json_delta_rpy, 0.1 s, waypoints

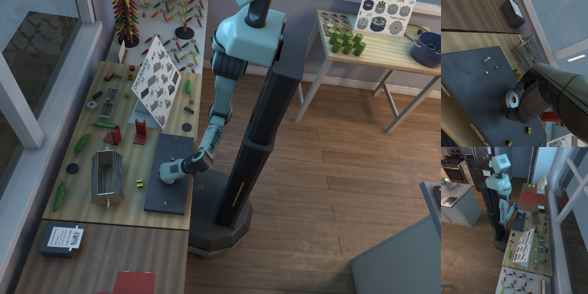R 218 235 53, 16 -30 -94, 89 45 1, 26, tips 19 24 149, 20 86 150, 8 54 76, -14 51 67. Base. Camera -6 910 1352, 3 -58 -81, -96 -25 15

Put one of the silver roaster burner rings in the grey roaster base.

{"arm": {"position": {"x": -0.1, "y": -0.4, "z": -1.1}, "rotation": {"roll": -0.1, "pitch": 0.6, "yaw": -0.4}, "grip": 0.25, "thumb": {"thumb_x": -0.3, "thumb_y": -1.0, "thumb_z": 0.0}, "index": {"index_x": -0.2, "index_y": 1.3, "index_z": 0.1}, "middle": {"middle_x": 0.0, "middle_y": -1.0, "middle_z": 0.6}, "ring": {"ring_x": 0.0, "ring_y": 0.0, "ring_z": -0.1}}, "base": {"forward": 0.1, "left": 0.0, "turn_left": 0.0}}
